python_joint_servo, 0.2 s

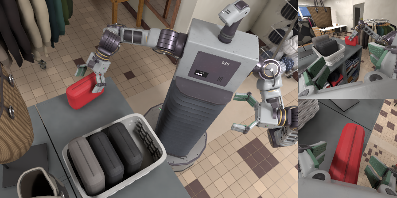R joints -40 56 72 138 -115 100 38, 372 -558 1132, 50 -29 -82, -50 -87 0, 112. L joints 45 31 -9 124 -73 80 -3, 426 57 1312, 1 -97 -26, -97 -7 22, 112. Torso joints 349. Camera 969 -246 2015, -57 -2 -82, -24 96 15
right.servo_j([-0.691, 0.978, 1.255, 2.413, -2.010, 1.750, 0.664])
right.gripper.move(0.112)
left.servo_j([0.784, 0.535, -0.162, 2.171, -1.274, 1.401, -0.058])
left.gripper.move(0.112)
torso.move(0.349)

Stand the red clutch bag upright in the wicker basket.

right.servo_j([-0.695, 0.968, 1.246, 2.415, -2.020, 1.739, 0.659])
